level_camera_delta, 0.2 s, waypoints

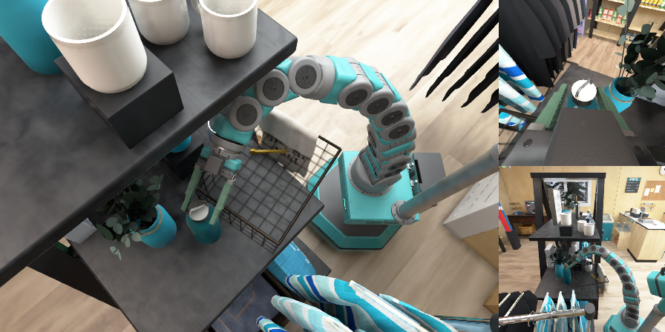R -94 693 185, -37 53 -76, -90 0 43, 58. Camera 916, 2 92 39, 100 -2 0

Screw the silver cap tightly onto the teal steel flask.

R500500500499490499475
